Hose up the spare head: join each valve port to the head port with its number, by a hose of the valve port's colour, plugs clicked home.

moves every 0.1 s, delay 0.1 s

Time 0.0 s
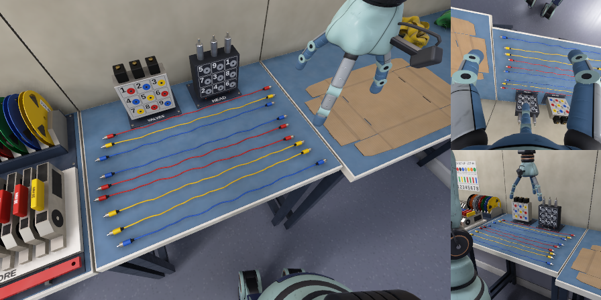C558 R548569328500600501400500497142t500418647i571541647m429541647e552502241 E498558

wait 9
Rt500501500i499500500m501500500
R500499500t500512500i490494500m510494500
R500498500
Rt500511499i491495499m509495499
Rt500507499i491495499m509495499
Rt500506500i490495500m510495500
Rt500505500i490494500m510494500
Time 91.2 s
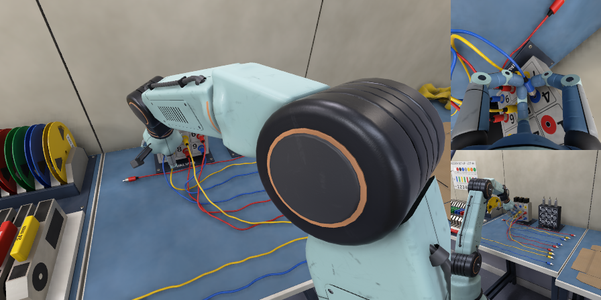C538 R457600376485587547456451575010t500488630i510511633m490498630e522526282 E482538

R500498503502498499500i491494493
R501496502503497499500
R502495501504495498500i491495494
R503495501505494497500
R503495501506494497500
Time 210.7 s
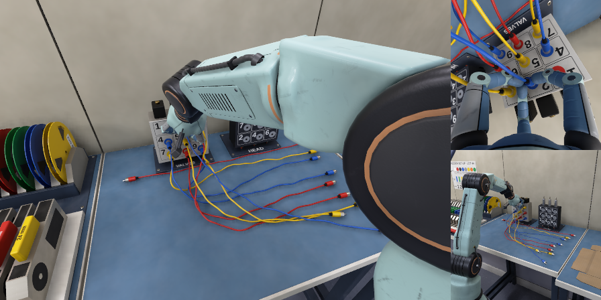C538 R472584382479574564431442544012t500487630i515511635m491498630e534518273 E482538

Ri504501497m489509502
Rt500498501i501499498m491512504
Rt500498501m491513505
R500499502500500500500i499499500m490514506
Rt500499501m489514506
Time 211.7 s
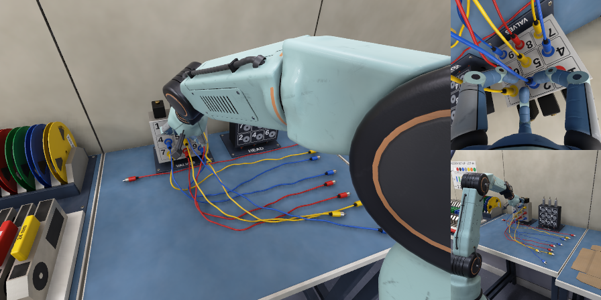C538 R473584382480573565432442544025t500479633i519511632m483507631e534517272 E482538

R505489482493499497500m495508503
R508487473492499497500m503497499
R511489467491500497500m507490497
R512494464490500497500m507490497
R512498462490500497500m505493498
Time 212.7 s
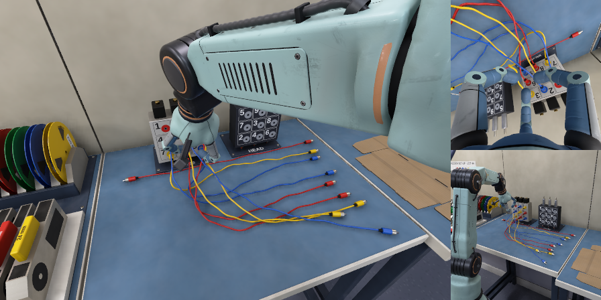C538 R482578351486590542427462557028t500479633i519511632m481511633e545511257 E482538

hold
hold
B501500500
B509500500
B521500499
B528500499
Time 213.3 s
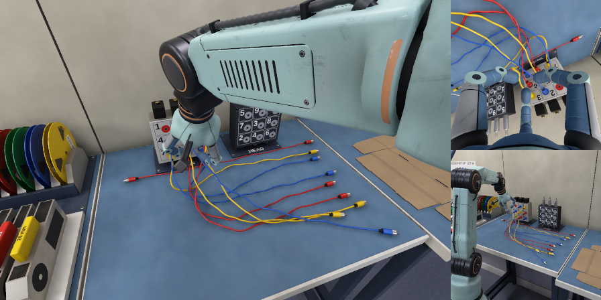C538 R483577350487590541427464557027t500479633i519511632m481511633e544511260 E482538

B523500499
hold
hold
hold
hold
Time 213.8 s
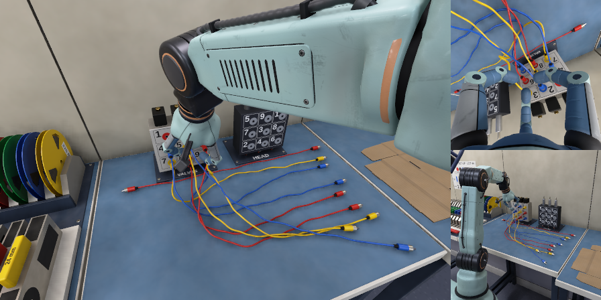C538 R483578350487591540427464558027t500479633i519511632m481511633e545511257 E482538

hold
hold
R495505493499494498500
R489511487498486497500
R484515481496480495500
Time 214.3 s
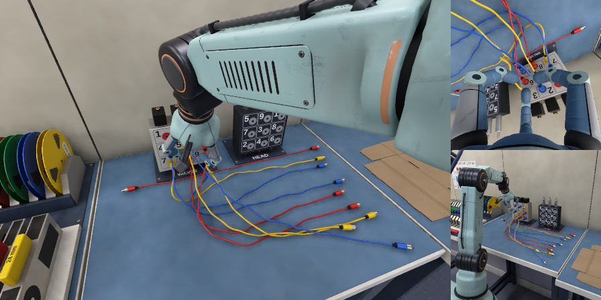C538 R482579349487591539424465555027t500479633i519511632m481511633e545511257 E482538

R480518477495477494500
R477520478495475494500
R476520481495474494500
R474520489495474494500
R470520498495474494500
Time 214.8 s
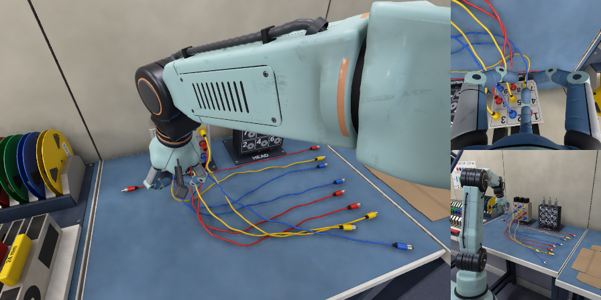C538 R471589337483595525404478519027t500479633i519511632m481511633e541512261 E482538

R467520508495474494500
R465520516495474494500
R463520523496475494500
R462519529496476495500
R462518532496477495500
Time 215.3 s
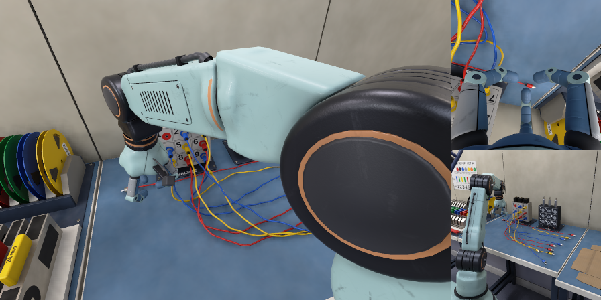C538 R450601344488599507406491468027t500479633i519511632m481511633e518527282 E482538

R464518532496479495500
R470521526497483496500
R478524519499487498500
R488522510500493499500
R496517504
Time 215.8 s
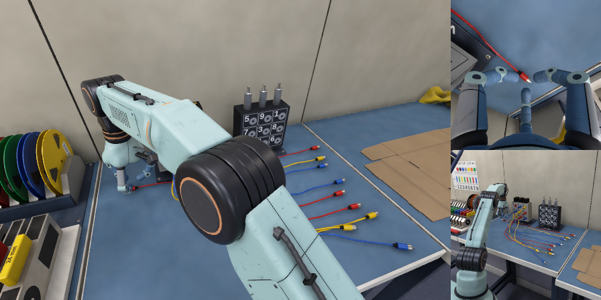C538 R435611357495600498420495441027t500479633i519511632m481511633e500550296 E482538

R500509501
hold
R500500500
hold
hold
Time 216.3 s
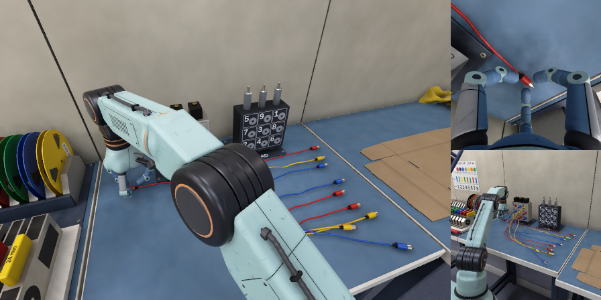C538 R434616358495600499421495439027t500479633i519511632m481511633e499553297 E482538

hold
R497506505500499500500
R494511509
R496513507500499500500
R499511502
hold
